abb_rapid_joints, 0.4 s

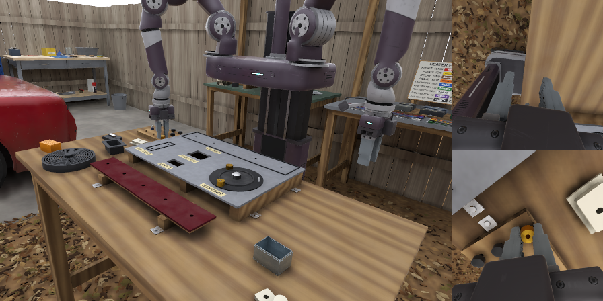R joints 39 34 67 88 -1 -9 -105, 238 -330 38, 0 0 -100, 92 -38 0, 18. L joints 80 17 58 105 21 0 -15, 103 431 133, 0 0 -100, 100 -6 0, 38. Torso joints 895. Base. Camera 913 643 413, -69 -63 -35, -68 73 5
T_ROB_R: MoveAbsJ [38.6,34.1,67.1,88.3,-0.7,-9.4,-105.5], vmax, fine, tool0;
T_ROB_R: g_MoveTo 18.5;
T_ROB_L: MoveAbsJ [80.1,16.9,58.0,104.7,20.9,0.1,-14.5], vmax, fine, tool0;
T_ROB_L: g_MoveTo 38.4;
Set_torso [894.8];
Set_base [0.0,0.0,0.0];

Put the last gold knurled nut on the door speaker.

T_ROB_R: MoveAbsJ [27.6,21.5,67.7,100.4,-0.1,-9.5,-103.5], vmax, fine, tool0;
T_ROB_R: g_MoveTo 0.0;
T_ROB_L: MoveAbsJ [80.0,17.1,57.8,104.8,21.0,0.1,-14.5], vmax, fine, tool0;
